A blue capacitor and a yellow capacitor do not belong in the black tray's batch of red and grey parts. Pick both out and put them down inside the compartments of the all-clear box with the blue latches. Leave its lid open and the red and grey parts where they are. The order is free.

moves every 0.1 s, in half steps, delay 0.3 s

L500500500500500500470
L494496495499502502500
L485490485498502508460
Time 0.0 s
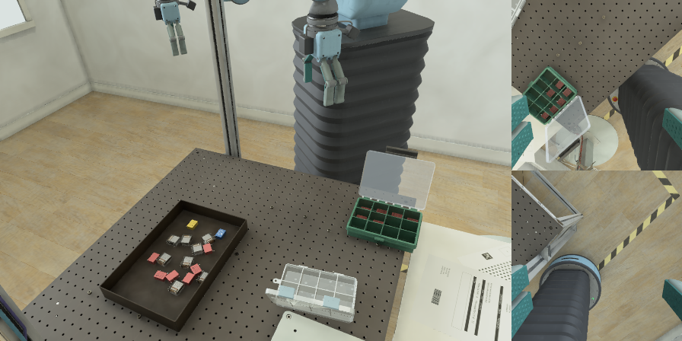C536 R426600555500600500468500595120e480562573 L529598448500600500469500595120e570497439

L476484472497504514460
L470480459494508520460
L459472445491510525460
L452462427488510527500
L453458418486510531500
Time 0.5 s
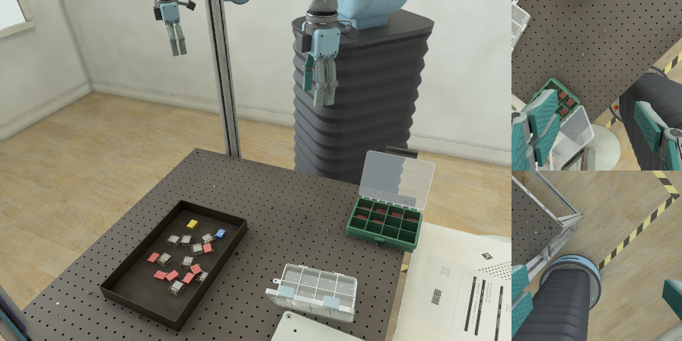C536 R425601555500600500468500595120e480562573 L524594443491600498472499596060e576500435

L454456410483508532500
L462456405481506531500
L470458403480504530500
L477462398478502529500
L483470394478500529500
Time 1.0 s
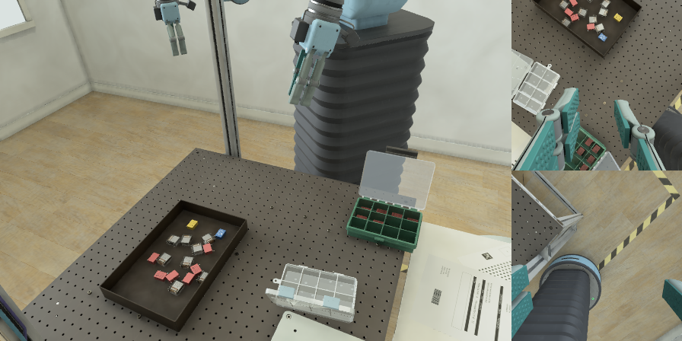C536 R426600555500600500468500595120e480562573 L512583420463592489480503598035e591514428

L484484390479498527500
L485502391480496521500e501594489
L482524398482498518500e467634494
L466550419487500511500
L446572453493504505500
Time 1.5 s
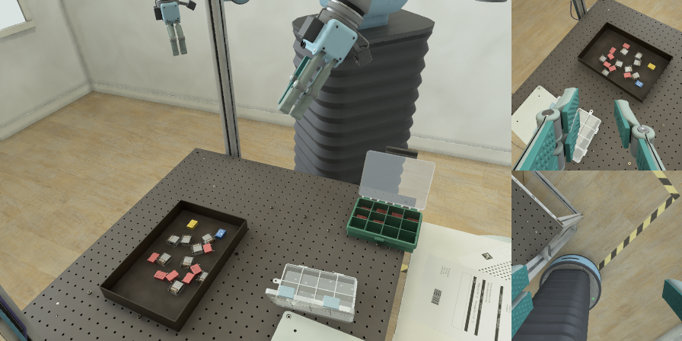C536 R426600555500600500468500595120e480562573 L507577392442578476480514597035e598541423

L430574488496508500500
L420572519497514496500
L420558539500518496500
L419546555501520494500
L419538564499522493500
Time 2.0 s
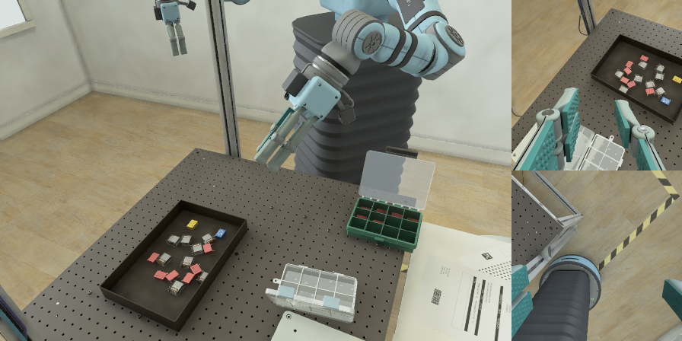C536 R426600554500600500468500595120e480562573 L495593381436574479486516598035e579570426

L422530570499524493500
L424522575501526494500
L426514581501528494500
L428506584499530493500
L437500582498528495500
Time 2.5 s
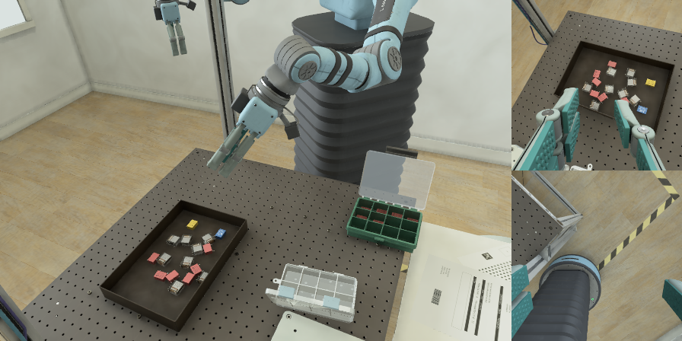C536 R426600555500600500468500595120e480562573 L471605399439579496512514598035e551578438

L446496578498526495500
L457494568497524496500
L467492557499520497500
L477494540499514497500
L485496524498510499500
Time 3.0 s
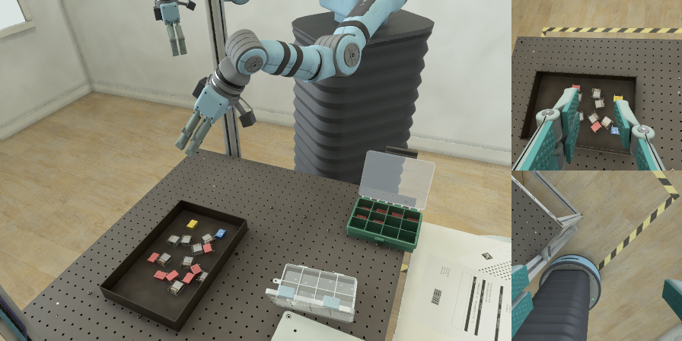C536 R425601555500600500468500595120e480562573 L455606421444582510538514592035e534575448

L493498514
hold
hold
hold
R502502501 L502502501
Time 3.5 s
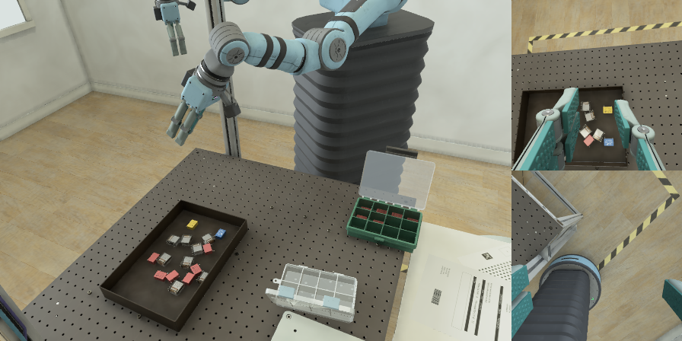C536 R426600555500600500468500595120e480562573 L451605427446583514545514588035e530573451

R502508501e500510500 L502508501e500508500
R500518500e500518500 L500518500e498518499
R500530500e500530500 L500530500e498530499
R500538500e500538500 L500538500e500538500
R500544500e500542500 L500544500e500540500
R500548500e500544500 L500548500e500540500
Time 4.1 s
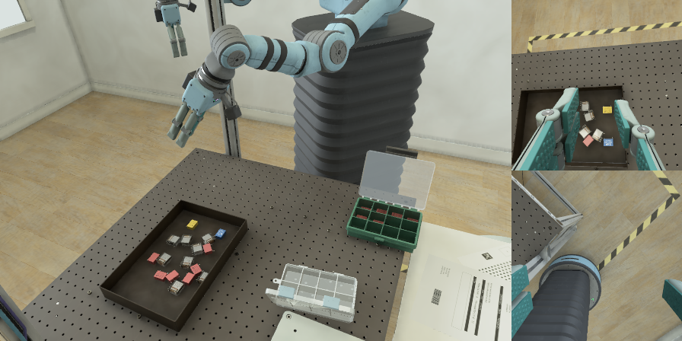C536 R426603555500600500468500595120e480564573 L451607427446583514545514588035e530575451

R500542500e500542500 L500542500e500540500
R500536500e500540500 L500536500e498538499
R502538501e500540500 L502538501e500540500
R500536500e500536500 L502536501e500536500
R500532500e500532500 L500530500e498532499
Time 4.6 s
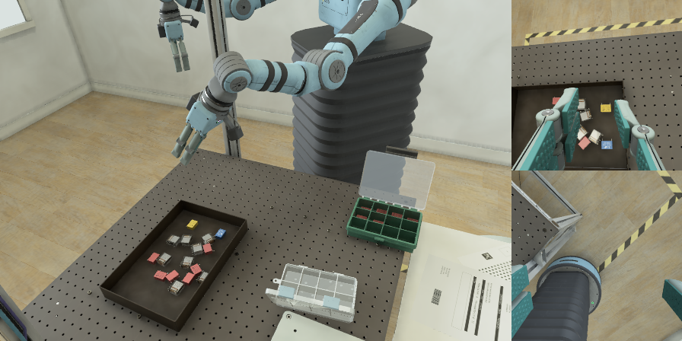C536 R426616555500600500468500595120e480578573 L451620427446583514545514588035e530588451

R500532500e500536500 L500532500e498534499
R500536500e500538500 L500536500e498536499
R502540501e500540500 L500540500e500538500
R500534500e500536500 L500534500e498536499
R500536500e500538500 L502536501e500538500
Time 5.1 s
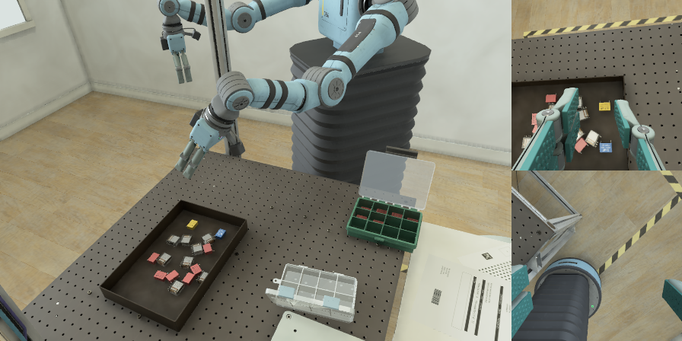C536 R426626555500600500468500595120e480588573 L451630427446583514545514588035e530599451

R500536500e500538500 L502536501e500538500
R502536501e500538500 L500536500e498536499
R502536501e500538500 L500536500e498536499
R500538500e500538500 L500538500e500536500
R500538500e500536500 L502538501e500538500
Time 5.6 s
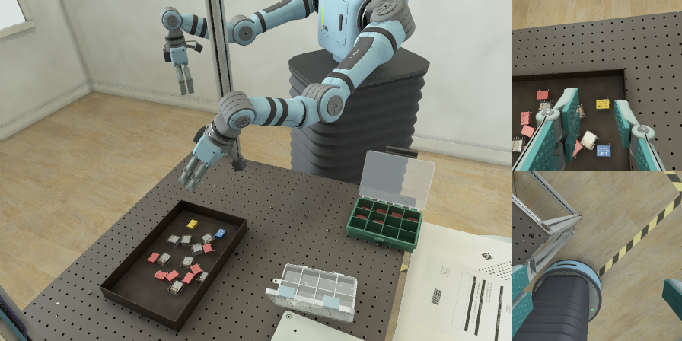C536 R426635555500600500468500595120e480596573 L451639427446583514545514588035e531607451

R500536500e500536500 L500536500e500536500
R500536500e500536500 L500536500e498536499
R500534500e500536500 L500534500e498536499
R500536500e500540500 L502536501e500538500
R500536500e500538500 L500536500e500538500
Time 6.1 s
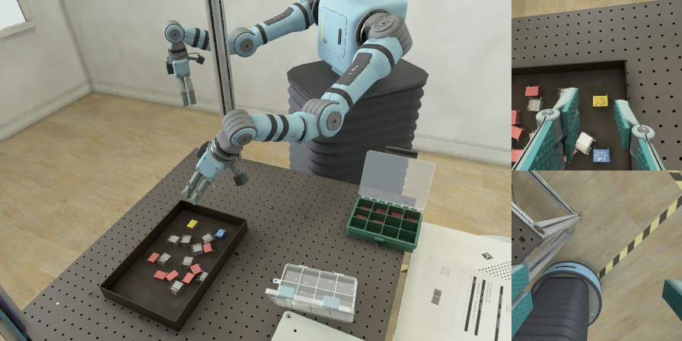C536 R426646555500600500468500595120e480608573 L451651427446583514545514588035e530619451

R502536501e500538500 L500536500e498536499
R502534501e500536500 L500534500e498536499
R499526502e498532499 L502526501e498534499
R499516502e498520499 L502514501e498522499
hold
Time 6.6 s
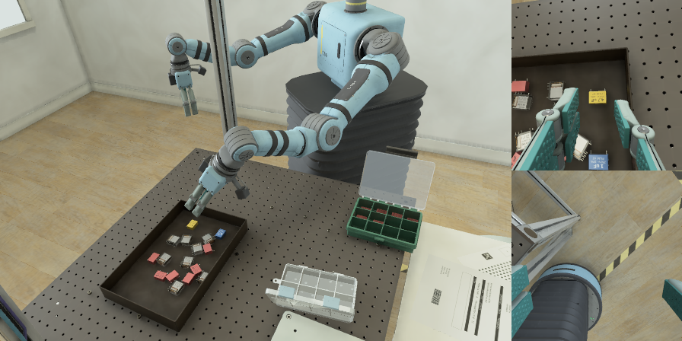C536 R426656555500600500468500595120e480618573 L451661427446583514545514588035e530629451

L500500500
hold
hold
L499504502
L492516503
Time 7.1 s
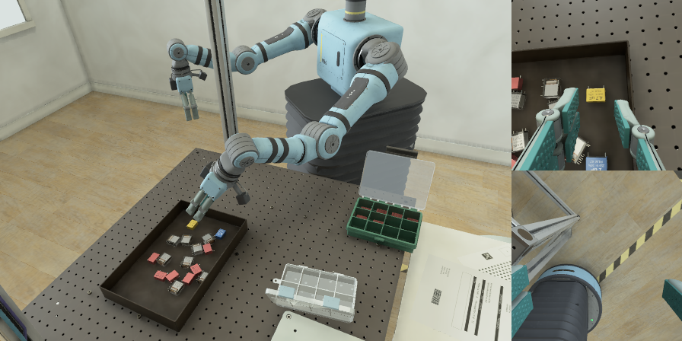C536 R426659555500600500468500595120e480621573 L451663427446583514545514588035e530632451

L485528503502500501500
L478536504
L473540504501498503500
L478538504
L482528504
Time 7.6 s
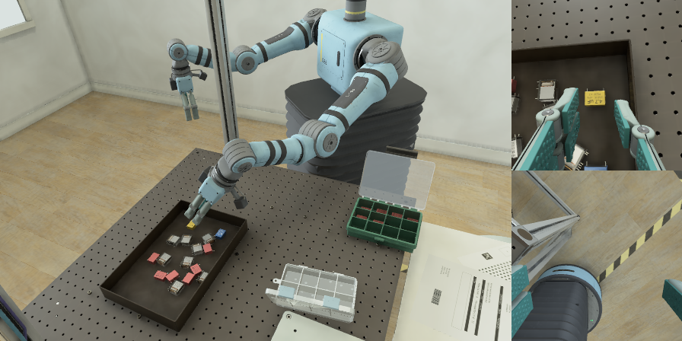C536 R426659555500600500468500595120e480621573 L448669428446583515545513588035e528630452

L487516502
L493508501
hold
hold
hold
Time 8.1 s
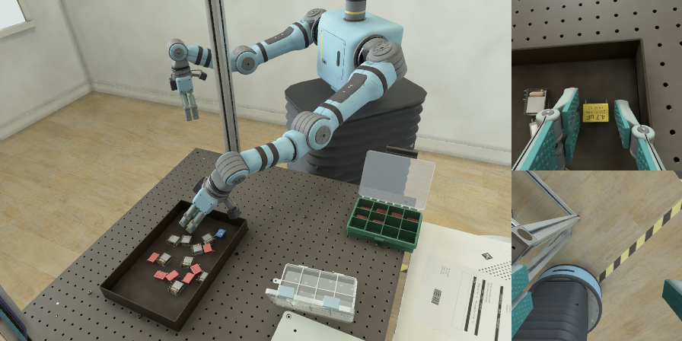C536 R426659555500600500468500595120e480621573 L443675429445582515544513589035e525626454

L498502499500500500464
hold
L499502502
hold
L501500503
L504494502
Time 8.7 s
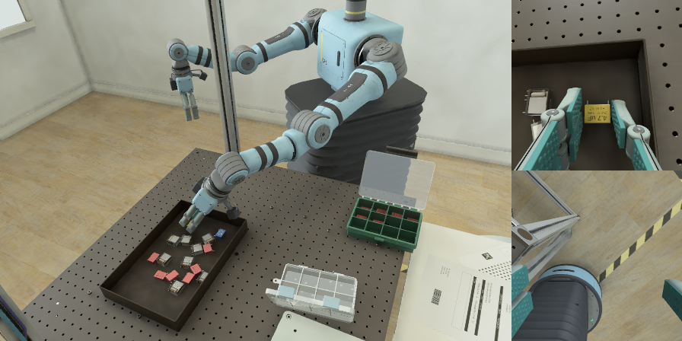C536 R426659555500600500468500595120e480621573 L443675428445582514544514589026e525626454

L507482499
L510472498
L513466498
L513462498
L512466499
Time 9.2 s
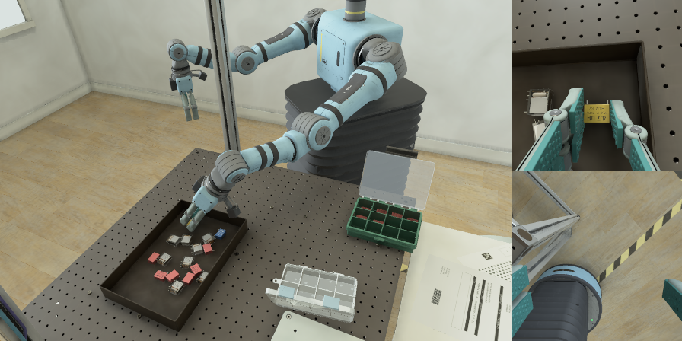C536 R426659555500600500468500595120e480621573 L444673428445582514544514589026e526628453

L510472498
L505482498
hold
hold
hold
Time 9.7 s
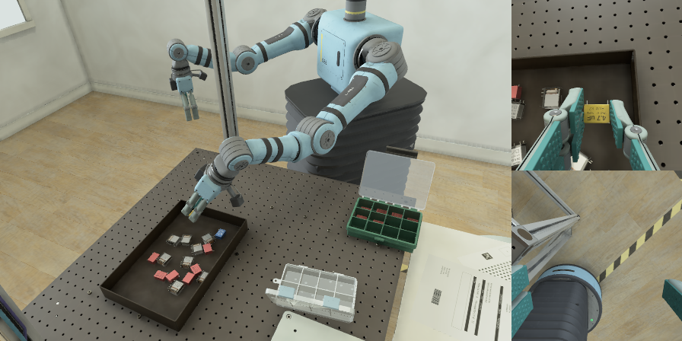C536 R426659555500600500468500595120e480621573 L447664428445582514544514589026e528629452

L512496490499500497500
L525492482498498495500
L540490471499496493500
L550488461498496490500
L565488450499496486500
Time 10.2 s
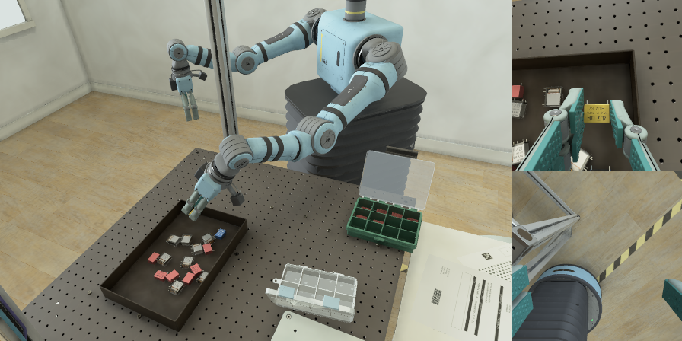C536 R426659555500600500468500595120e480621573 L448663427446583514544514589026e528629451

L576488441498494483500
L582490435497492480500
L585494434497492480500
L584498436497492480500
L587498433495492479500
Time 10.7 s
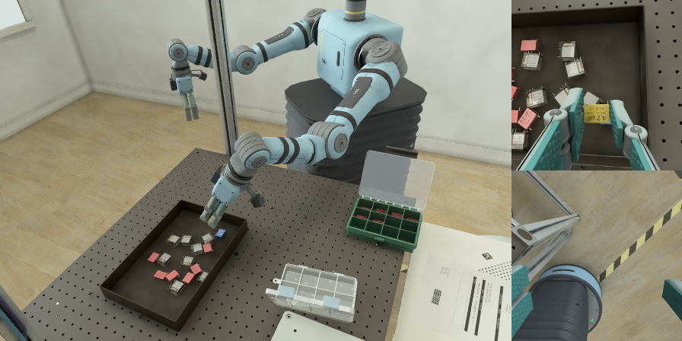C536 R426659555500600500468500595120e480621573 L465660413455589509540511591026e536628442

L586500435495492479500
L584500436497494480500
L578500437496494482500
L569500446495492484500
L560500455496494486500
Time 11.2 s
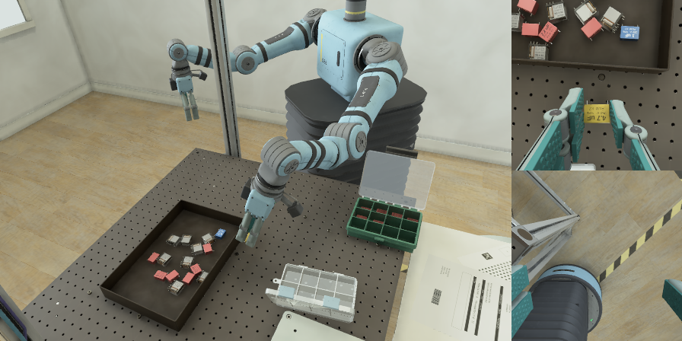C536 R426659555500600500468500595120e480621573 L488659395470595504535507593026e545622434

L546500463498496487500
L534500475
L519500485497498494500
L509500491
hold
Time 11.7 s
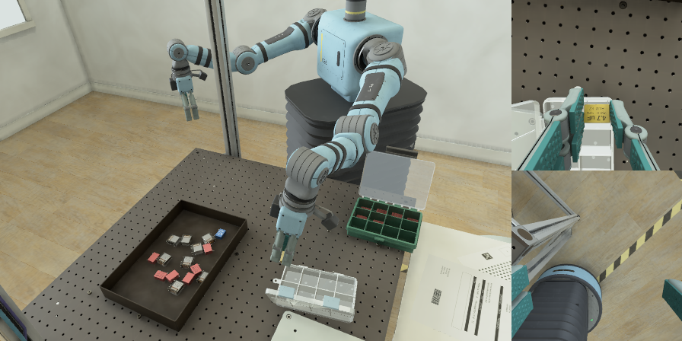C536 R426659555500600500468500595120e480621573 L504660383481598502532504595026e547615431

hold
hold
L499510502
L499522502
L500532500
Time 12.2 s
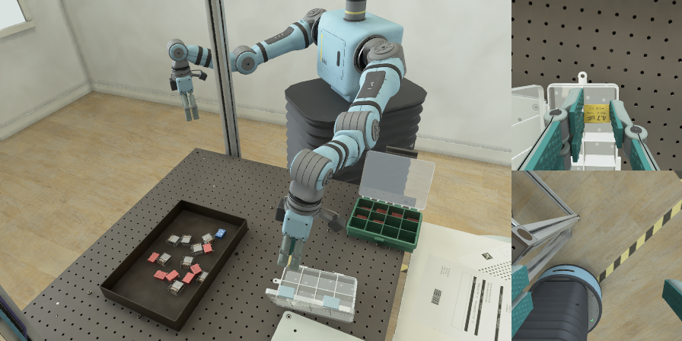C536 R426659555500600500468500595120e480621573 L506660381484599500531505595026e547614431

L500536500
L500532500
L500524500
L500514500
L500508500
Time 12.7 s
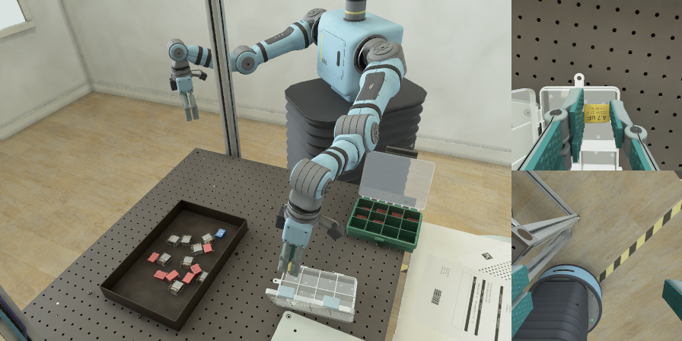C536 R426659555500600500468500595120e480621573 L506667381484599501531505595025e548618431

hold
L500500500500498500514
L500500500500500500507
hold
hold
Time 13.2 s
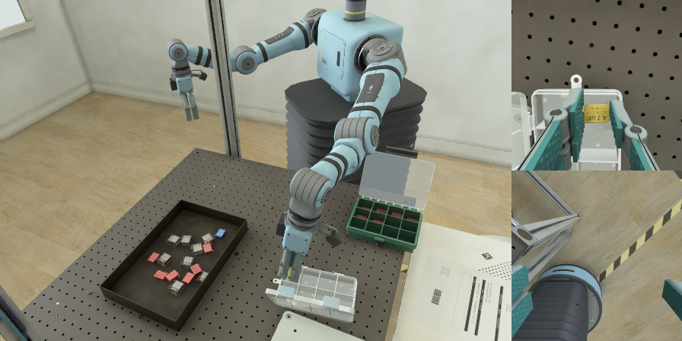C536 R426659555500600500468500595120e480621573 L506670381484599500531505595025e548619431

hold
hold
L499498502500494500500
L498496504500488500500
L496494507500484500500
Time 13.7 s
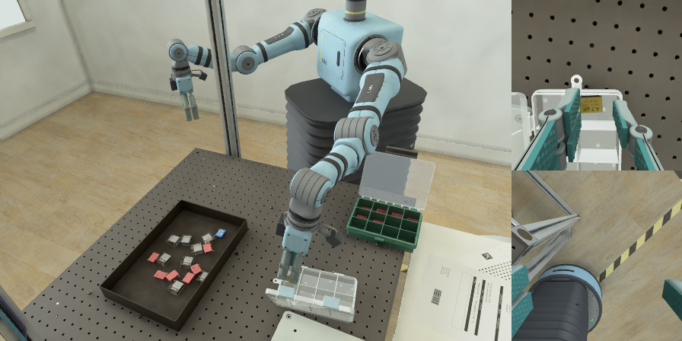C536 R426659555500600500468500595120e480621573 L506670381484599500531505595032e548618431

L493492510502478501497
L484490514502472501500
L477490522502470501500
R500500500 L469488529504466502500
L464490533504464500500
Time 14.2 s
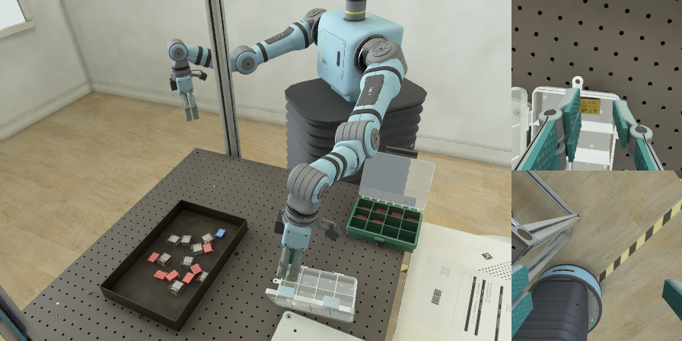C536 R426659555500600500468500595120e480621573 L504668383483599498516505599031e548622432

L463490535503466499500
L461490536502466501497
L460492538502466501500
L459492539502466501500
L461492540502466501500
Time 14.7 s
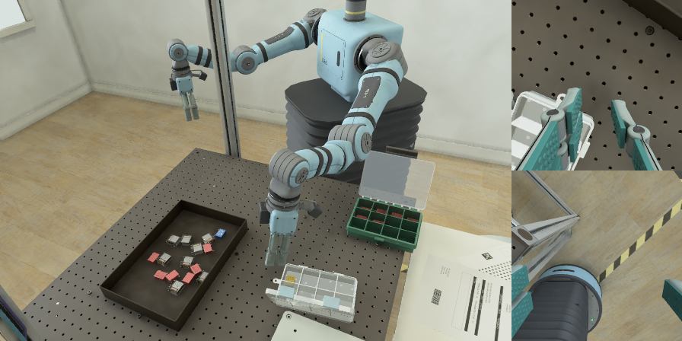C536 R426659555500600500468500595120e480621573 L496666390484599494486504599029e545626436

L461494540501466503500
L461496540501466503500
L460496542502464501500
L460496542502464501500
L461496540501466503500
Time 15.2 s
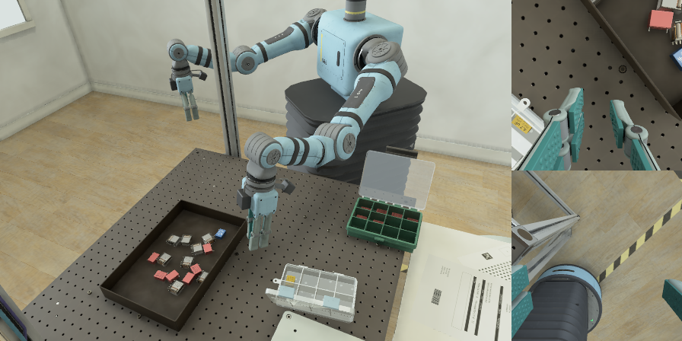C536 R426659555500600500468500595120e480621573 L484664402486598489452503587026e535628444

L461496540501466503500
L460496542501466503500
L463496539501468503500
L468498535499470502500
L473498526499476502500
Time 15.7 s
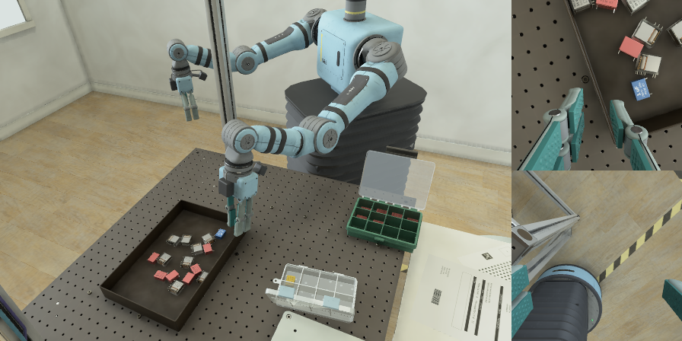C536 R426659555500600500468500595120e480621573 L473663413489598486425501566026e526626453

L478498520501482503500
L485498515501488503500
L493498510499494502500
L495498504
hold
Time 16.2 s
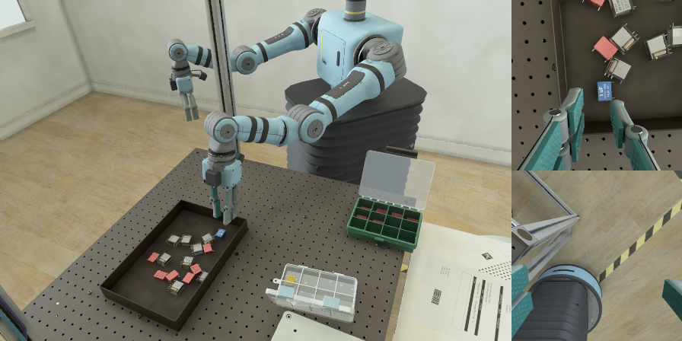C536 R426659555500600500468500595120e480621573 L465662421492598483412500547026e520623458

L500500500
hold
L500502500500498500500
L499514497
L498528495
L495540493
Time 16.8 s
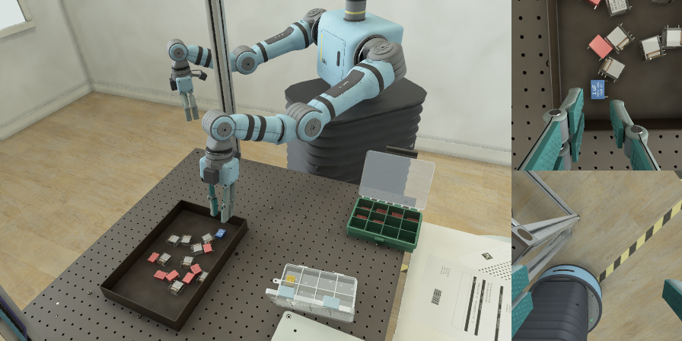C536 R426659555500600500468500595120e480621573 L464662422491598483411500545026e520623459

L495548493
L495542493
L497532494
L497520496
L498510499
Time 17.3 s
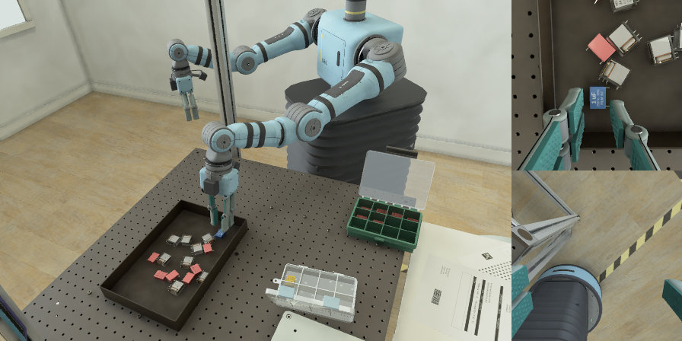C536 R426659555500600500468500595120e480621573 L463672420492598483410501544026e520623459

hold
hold
L498500499500500500473
hold
hold
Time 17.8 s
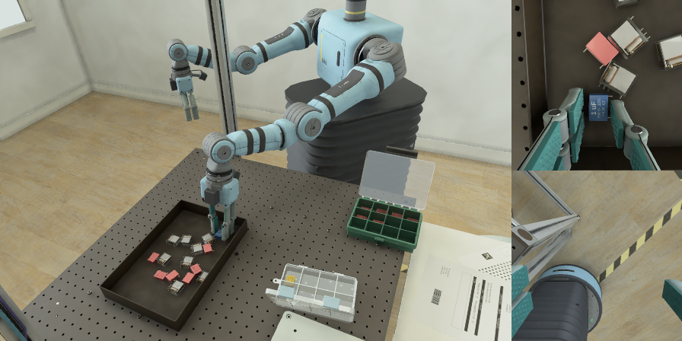C536 R426659555500600500468500595120e480621573 L463676420492598483410500544026e520623459

hold
L502498501
L502494501
L502486501
L502474501
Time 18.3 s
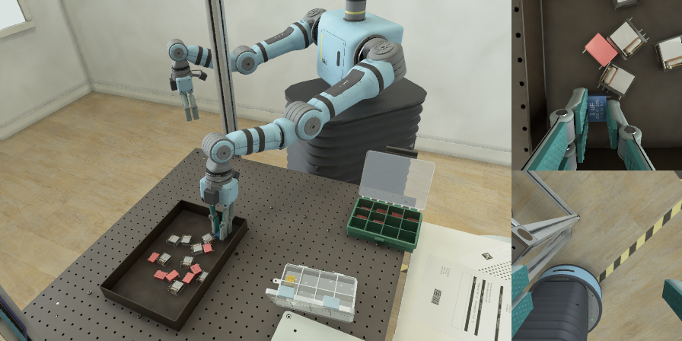C536 R426659555500600500468500595120e480621573 L463676420492598483410500544018e520622459

L503466504
L503460504
L503458504
L503466504
L503476504
